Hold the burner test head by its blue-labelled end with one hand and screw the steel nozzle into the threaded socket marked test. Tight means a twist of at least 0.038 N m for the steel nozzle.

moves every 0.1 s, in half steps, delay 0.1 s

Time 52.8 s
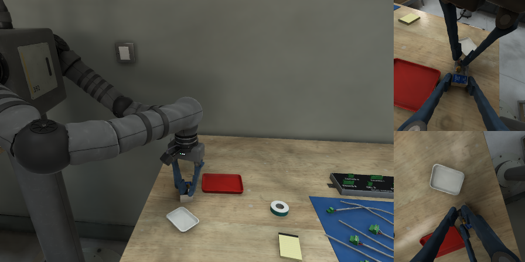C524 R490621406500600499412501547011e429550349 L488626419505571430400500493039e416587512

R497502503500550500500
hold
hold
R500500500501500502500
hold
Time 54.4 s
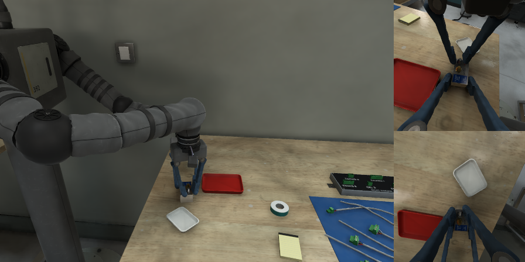C524 R492621406500600499408500460018e430546350 L488626419505571429400500493039e416587511

R505498503500404500500
R503500500500456500500
R497500497500532500500
R495500494500592500500e490526495
R492500494500628500500
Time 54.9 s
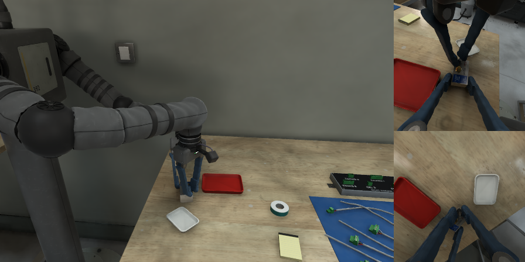C524 R492621406500600499430500428012e432542351 L488626419505571429400500493039e416587511

R490500495500640500497
R490500498500642500500
R489502499500642500500
R490502503500642500500
R490502503500634500507
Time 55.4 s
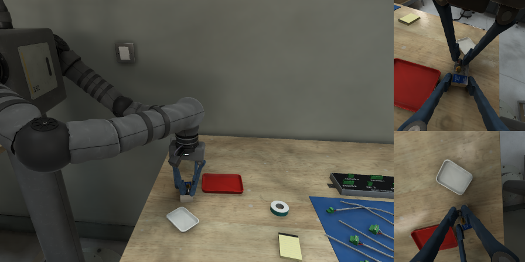C524 R490621406500600500403500526011e429550349 L488626419505571429400500493039e416587511

R493502504500596500500
R497502503500542500500
R502502499500468500500
R506502498500408500500
R510498497500372500500
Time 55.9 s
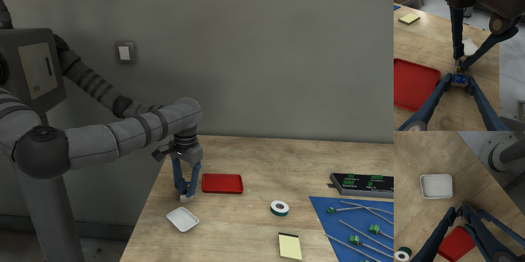C524 R489621406500600500420501560018e428554350 L488626419505571429400500493039e416587511

R511498498500360503500
R510498499500360503500
R510500502501358502500
R510500505500358500500
R510500505500366500491
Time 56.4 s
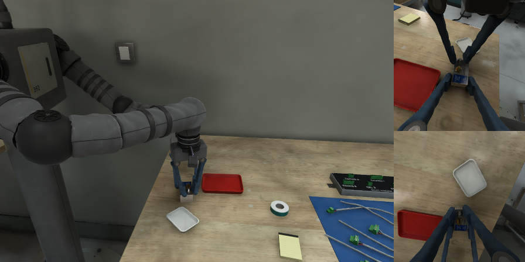C524 R491621406500600500409499460018e430546350 L488626419505571429400500493039e416587511

R507500505500404500500
R503500500500458500500
R497500497500532500500
R493500495500590500500
R490500495502626499500
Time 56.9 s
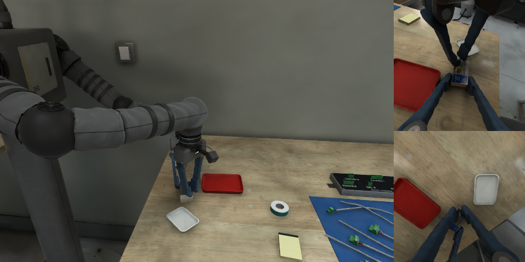C524 R492621406500600499430499428012e432543351 L488626419505571429400500493039e416587511

R490500495502640499500
R489500499500642500497
R490500501500642500500
R490500503500642500500
R491500505500634500507
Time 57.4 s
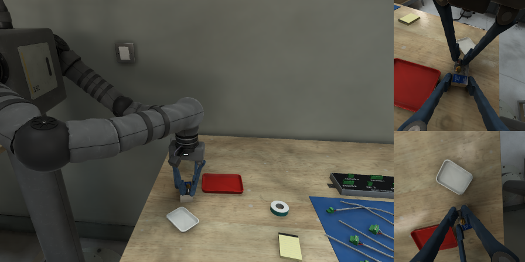C524 R490621406500600500403500526011e429549349 L488626419505571429400500493039e416587512

R493500504500596500500
R497502503500542500500
R502502499501468502500
R507502496500410503500
R509500495498374501500
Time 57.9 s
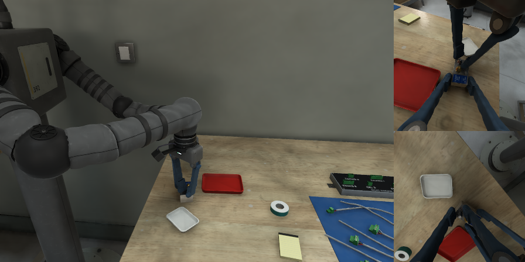C524 R489621406500600500420500560018e428553350 L488626419505571429400500493039e416587512

R511498498500360500500
R510498499500358500500
R511500501501358502500
R511500504501358502500
R510500505500366500491
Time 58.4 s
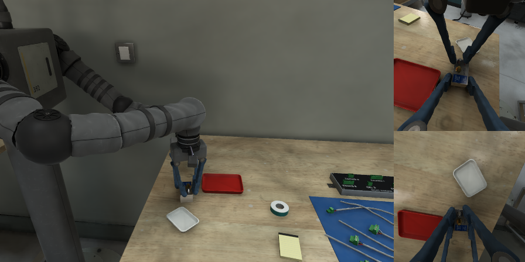C524 R492621406500600499408500460018e430546350 L488626419505571429400500493039e416587512

R507498505500404500500
R501500502500458500500
R499500498500532500500
R493500495500590500500
R490500495500628500500
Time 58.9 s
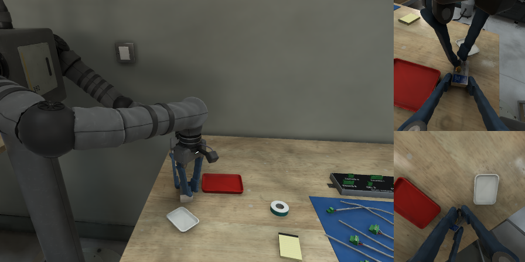C524 R492621406500600499430499428012e432543351 L488626419505571429400500493039e416587511

R490500495500640500497
R490500498500642500500
R490500501499642498500
R490500503499642498500
R490502503500634500507
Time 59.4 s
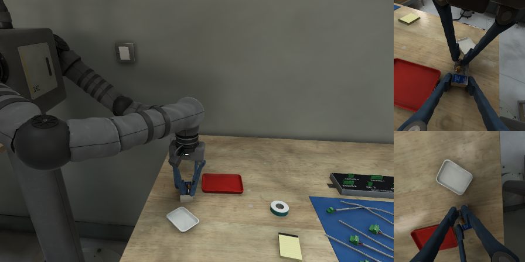C524 R490621406500600499401500515011e429549349 L488626419505571429400500493039e416587512

R493502504500596500500
R497502503500550500500
R498502501500516500500
hold
hold
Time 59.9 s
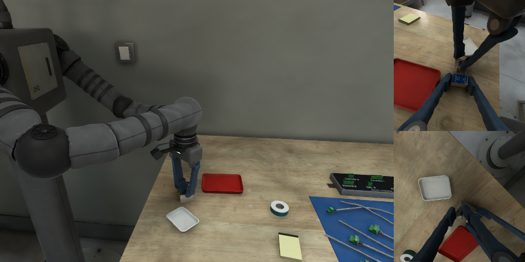C524 R489621406500600499431501572018e428553350 L488626419505571429400500493039e416587512

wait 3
R503500497500452500500
R507500496500404500500
R510498497501370502500
R510498497501362502500
R511498498500360500500
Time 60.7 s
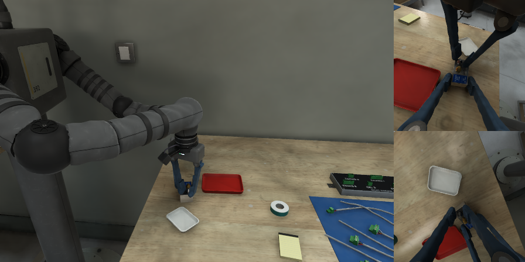C524 R490621406500600499406500534018e429550349 L488626419505571429400500493039e416587512

R511500501500358500500
R510500505500358500500
R508500506500366500491
R507500505500404500500
R503500503500456500500
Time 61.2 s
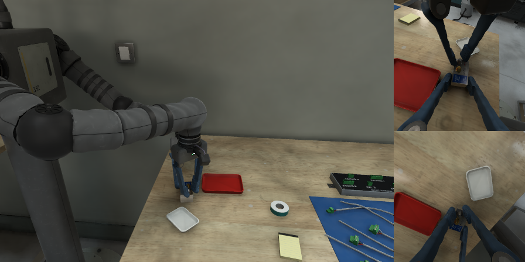C524 R492621406500600500425500434018e431543350 L488626419505571429400500493039e416587511

R499500498500530500500
R495500494500590500500
R492500494500628500500e488534492
R490500495500640500500
R489500496500642500500
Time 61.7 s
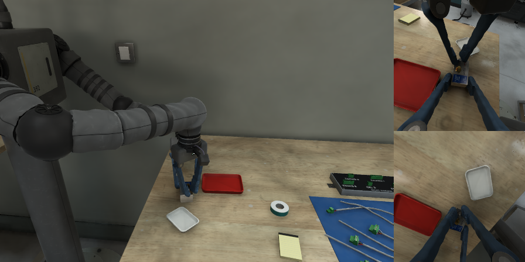C524 R492621406500600500412500452011e431545350 L488626419505571429400500493039e416587511

R489502499500642500500
R489502502500642500500
R491502505500634500507
R494502505500596500500
R497502503500552500500
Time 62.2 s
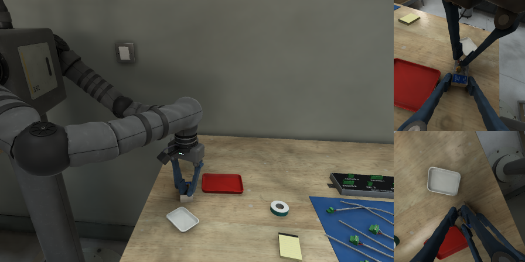C524 R489621406500600500417500555011e428552349 L488626419505571429400500493039e416587511

hold
hold
hold
hold
hold
R503500500500454500500
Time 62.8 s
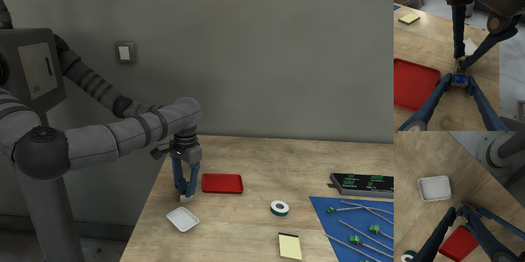C524 R489621406500600500431500573018e428554350 L488626419505571429400500493039e416587511

R507502499498408501500
R510502499498374501500
R510500499500366500500
R508500501501364502500
R507500499501364502500
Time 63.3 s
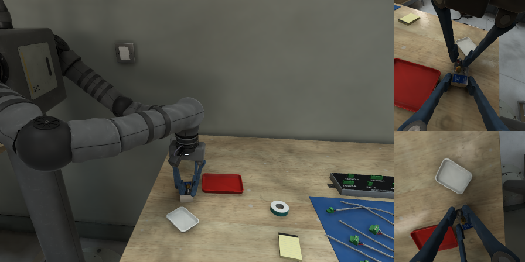C524 R491621406500600499400500506018e429549350 L488626419505571429400500493039e416587511

R508500503500364500500
R508500503500372500482
R505500503500412500500
R503498500500456500500
hold
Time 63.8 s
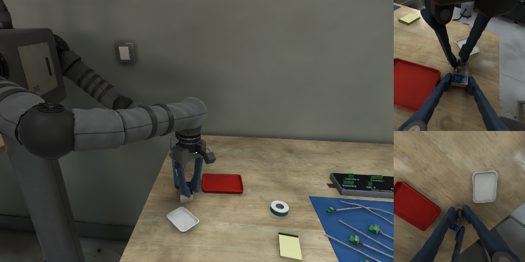C524 R492621407500600499432500426017e432543351 L488626419505571429400500493039e416587511

hold
hold
R500502500500504500500
R499504498500526500500
R496506498500552500500
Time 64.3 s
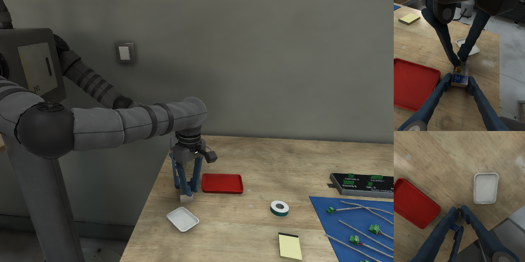C524 R492621407500600500433500426010e432543351 L488626419505571429400500492039e416587511

R495508497500572500500
R495508497500578500500
R495510497500580500500
R494510500500580500500
R494512500498580501500
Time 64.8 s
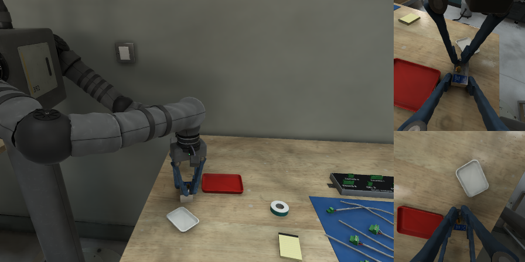C524 R491621406500600500405500470010e430546350 L488626419505571429400500493039e416587511

R494512500498574501500
R497512500498552501500
R497512500
R500512500500510500500
R500512500
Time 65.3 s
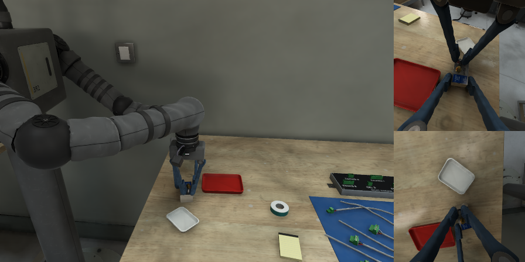C524 R491621406500600500400500510009e430548350 L488626419505571429400500493039e416587511

hold
R500512500498500501510
R500508500
R500504500
R500502500
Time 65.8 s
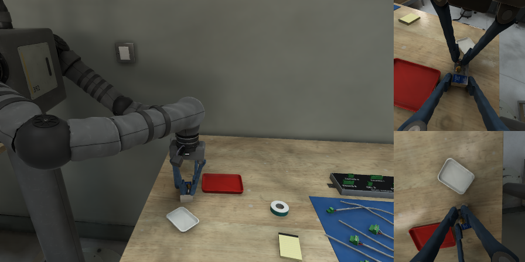C524 R491621406500600500401500510010e430549350 L488626419505571429400500492039e416587511

hold
hold
hold
hold
R500492500
R500480500500500500506
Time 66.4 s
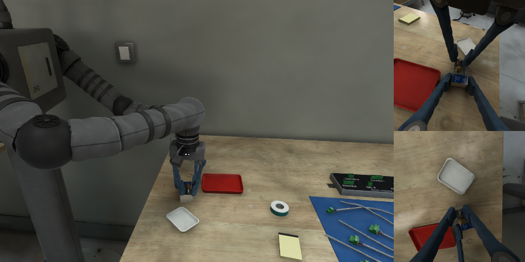C524 R491621406499600499401500510019e430549350 L488626419505571429400500493039e416587512

R494464500496498498500
R489452499493494498510
R473446497482484497500
R459446493468474496504
R445448492456466495500
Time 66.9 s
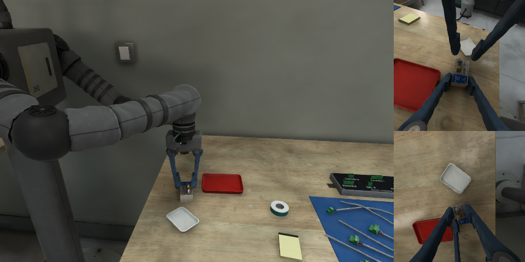C524 R488612406502600493400502504032e430544349 L488626419505571429400500493039e416587512

R438450490451462495503
R437452488449460496500e524414532
R440454488452462496500e525402542
R451462489461470497500e521406543
R465472493470478499500e515424539
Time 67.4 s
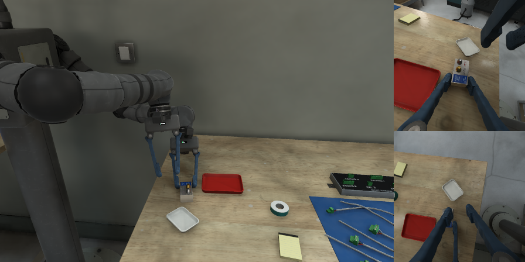C524 R475601404513591460403503475035e435527353 L488626419505571429400500493039e416587511

R480486496e509454526
R492494497493494501500
hold
R500500500
hold
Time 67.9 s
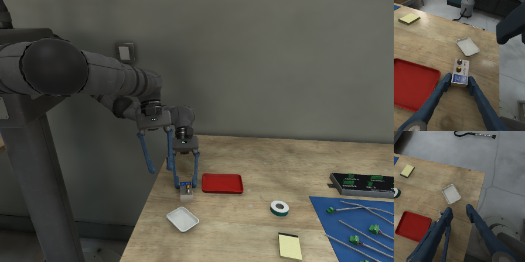C524 R471599403517586453406500467035e437517358 L488626419505571429400500493039e416587512

hold
hold
L500500500500500500523
hold
hold
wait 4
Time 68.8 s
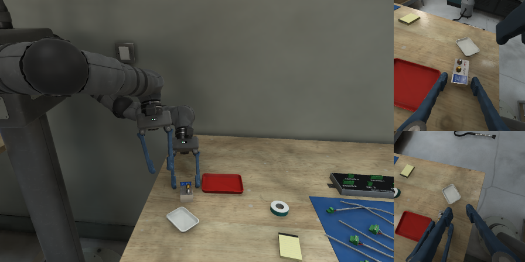C524 R471599403516587453406500467035e437517358 L488626419505571429400500493062e416587512

hold
L501494502
L499466508e503498503
L498426520e505494509
L498394531e509492513
L497394534e509490513
L497426527e508492509
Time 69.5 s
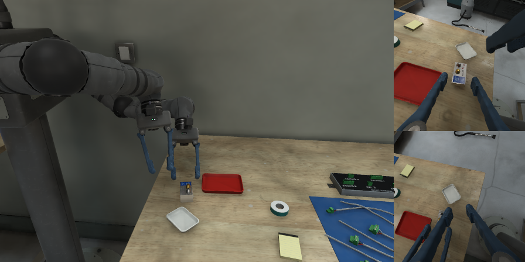C524 R471599403516587453406500467035e437517358 L488618421505571429400500493062e416586513

hold
hold
L500498500
hold
hold
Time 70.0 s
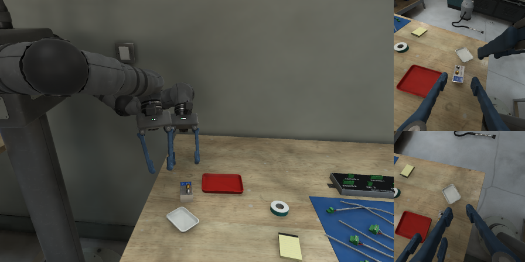C524 R471599403516587453406500467035e437517358 L488606425505571430400500492062e417585514

hold
hold
hold
hold
hold
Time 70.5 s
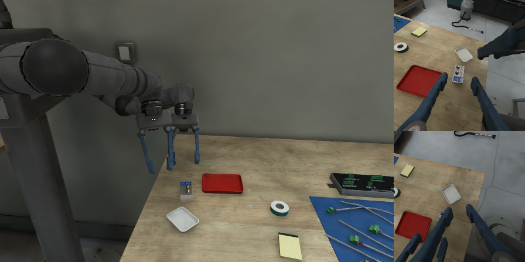C524 R471599403516587453406500467035e437517358 L488606425505571429400500493062e417585514

hold
hold
hold
hold
hold
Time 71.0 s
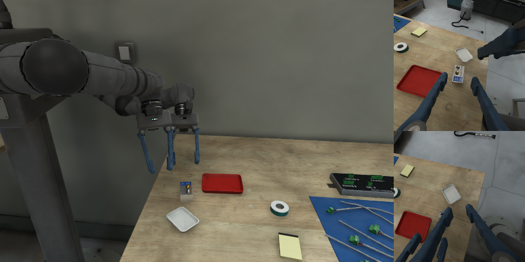C524 R471599403516587453406500467035e437517358 L488606425505571429400500493062e417585514

done
